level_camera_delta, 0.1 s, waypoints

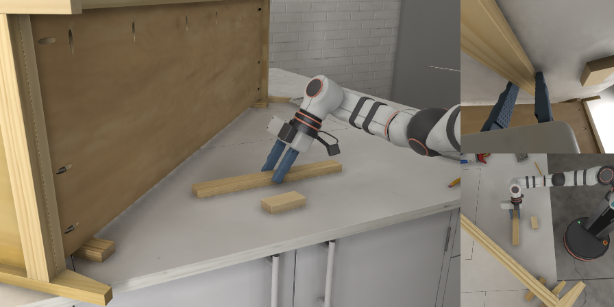R 102 391 950, -48 86 -16, 40 5 -91, 38. Camera 1330, 0 33 94, 100 0 0

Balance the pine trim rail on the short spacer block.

R499488498500500500462
